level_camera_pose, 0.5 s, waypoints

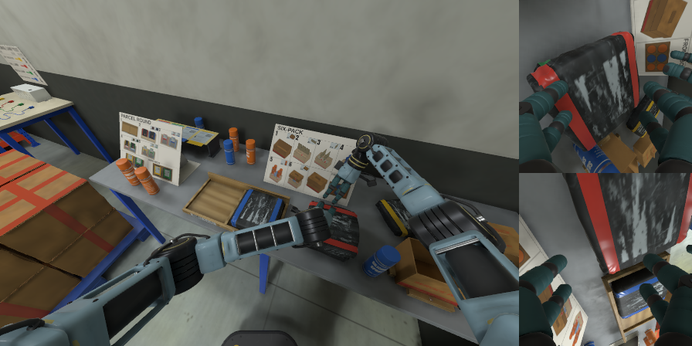R 288 528 430, -34 93 -16, -53 -33 -78, 78, tips 18 -47 131, 19 47 131, -19 47 131, -19 -47 131. L 208 530 308, 39 77 50, 48 -63 61, 77, tips 19 47 131, 19 -46 131, -19 -46 131, -19 47 131. Base. Head 0 44. Camera 1531, 0 70 72, 100 0 0
R572632357466593484447467422078t500500500i500500500m500500500r500500500 L552632327539577550548437561077t500500500i500500500m500500500r500500500 B500500500 E500500

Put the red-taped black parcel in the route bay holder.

R573632356465593484447467422078 L553632326539577550548437561077r500501500 B435395605
